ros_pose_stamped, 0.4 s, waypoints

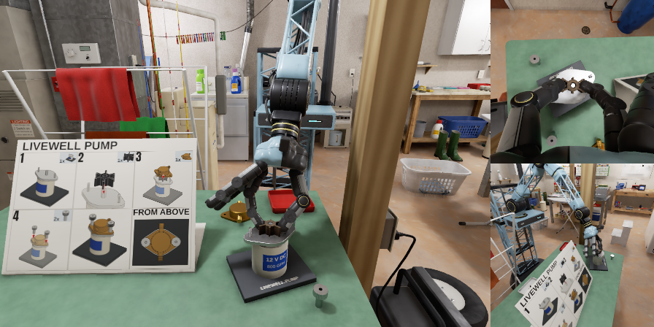R 918 32 1007, 57 -7 -82, 1 -100 9, 27, tips 0 -26 177, 30 125 157, 0 24 179, -30 124 157. Base. Camera 1400 73 1316, -92 -18 -36, -19 98 -1
pose: {position: {x: 0.9184, y: 0.0316, z: 1.0074}, orientation: {x: 0.953, y: 0.016, z: 0.300, w: 0.043}}
gripper: {position: 0.0268}
thumb: {thumb_x: 0.0000, thumb_y: -0.0261, thumb_z: 0.1771}
index: {index_x: 0.0303, index_y: 0.1249, index_z: 0.1569}
middle: {middle_x: 0.0000, middle_y: 0.0240, middle_z: 0.1795}
ring: {ring_x: -0.0303, ring_y: 0.1245, ring_z: 0.1568}
base: {forward: 0.0000, left: 0.0000, turn_left: 0.000}

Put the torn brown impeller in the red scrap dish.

pose: {position: {x: 0.9193, y: 0.0311, z: 1.0135}, orientation: {x: 0.954, y: 0.014, z: 0.298, w: 0.040}}
gripper: {position: 0.0119}
thumb: {thumb_x: 0.0000, thumb_y: -0.0257, thumb_z: 0.1753}
index: {index_x: 0.0303, index_y: 0.1163, index_z: 0.1640}
middle: {middle_x: 0.0000, middle_y: 0.0198, middle_z: 0.1764}
ring: {ring_x: -0.0303, ring_y: 0.1166, ring_z: 0.1639}
base: {forward: -0.0006, left: 0.0000, turn_left: 0.000}
